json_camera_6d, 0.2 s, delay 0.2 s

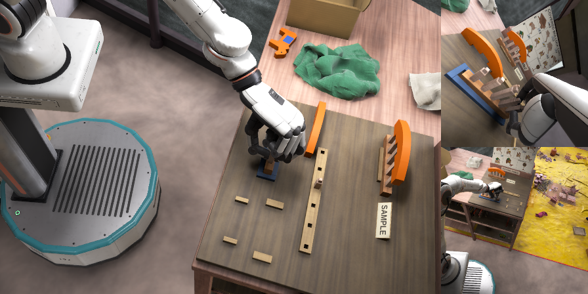R 119 34 899, -10 87 49, 94 24 -23, 0, tips 24 50 154, 26 79 156, 9 64 89, -15 61 79, -31 59 72. Base. Camera 838, 5 -53 -84
{"arm": {"position": [0.119, 0.034, 0.899], "rotation": [0.319, -0.435, 0.842, 0.942, 0.242, -0.231], "gripper": 0.000, "thumb": [0.024, 0.050, 0.154], "index": [0.026, 0.079, 0.156], "middle": [0.009, 0.064, 0.089], "ring": [-0.015, 0.061, 0.079], "little": [-0.031, 0.059, 0.072]}, "base": [0.000, 0.000, 0.000]}

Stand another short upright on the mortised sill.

{"arm": {"position": [0.118, 0.031, 0.902], "rotation": [0.318, -0.435, 0.843, 0.942, 0.243, -0.230], "gripper": 0.000, "thumb": [0.026, 0.057, 0.151], "index": [0.027, 0.073, 0.154], "middle": [0.009, 0.064, 0.089], "ring": [-0.015, 0.062, 0.079], "little": [-0.031, 0.059, 0.072]}, "base": [0.000, 0.000, 0.000]}
